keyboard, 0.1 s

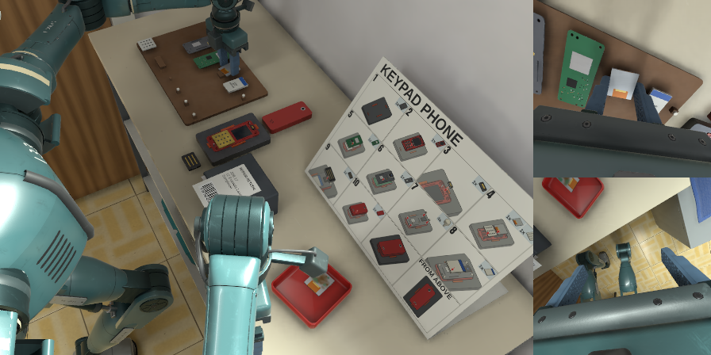R -27 621 248, 0 100 0, 21 0 -98, 110. L -93 810 965, 0 100 0, 64 0 -77, 37. Base. Camera 841, 0 80 60, 100 0 0

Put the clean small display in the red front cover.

L> r2 s1 x13
